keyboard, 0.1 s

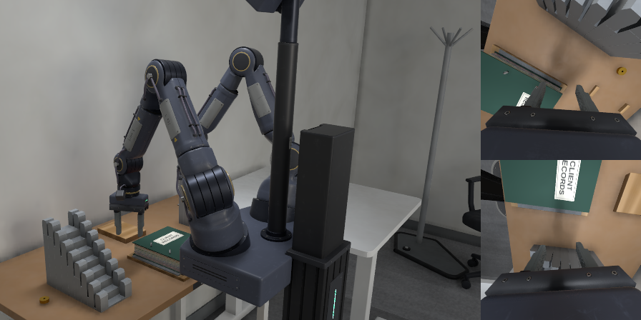R -136 594 1579, 0 100 0, -93 1 38, 60. L -325 631 1376, 0 100 -6, -99 1 15, 60. Base. Camera 746, 1 27 96, 100 -4 0

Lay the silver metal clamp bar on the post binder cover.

R> a2 r14 w18 q3 x29 L> a19 f1 w3 k1 q6 x20
